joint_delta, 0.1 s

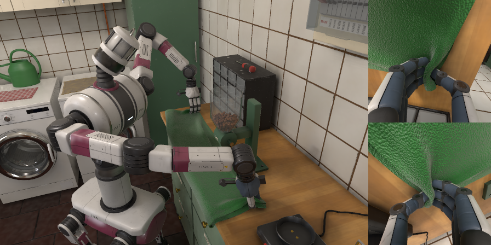R joints 105 6 78 37 -67 -72 -84, 759 -44 902, 10 28 -95, -39 89 22, 4, tips 0 -9 142, 23 14 146, 0 13 145, -23 11 145. L joints 45 138 110 131 -62 -43 -59, 245 525 901, 10 -10 -99, -69 71 -14, 6, tips 0 9 142, 23 -12 145, 0 -14 146, -23 -12 145. Torso joints 153. Camera 920 -774 1640, -43 76 -49, 88 47 -6

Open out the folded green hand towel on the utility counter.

R500500500499499501499496t500506498i500493499m500495499r500497500 L499499500500499501500495t500493498i500503499m500505498r500505498
